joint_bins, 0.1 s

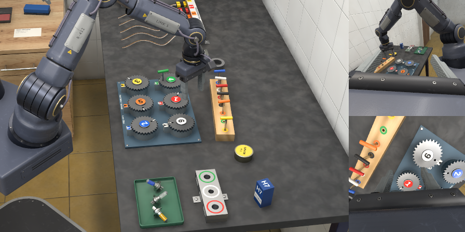R joints -18 48 -62 82 26 59 56, 509 -399 132, 2 -4 -100, -99 13 -2, 62. L joints 13 21 7 103 58 90 41, 398 78 366, -19 -98 -7, -94 20 -28, 110. Torso joints 514. Camera -715 -1305 1271, 60 48 -63, 64 -76 3

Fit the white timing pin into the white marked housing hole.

134 135 135 111 126 132 119 59 128 128 128 128 128 128 128 255 128
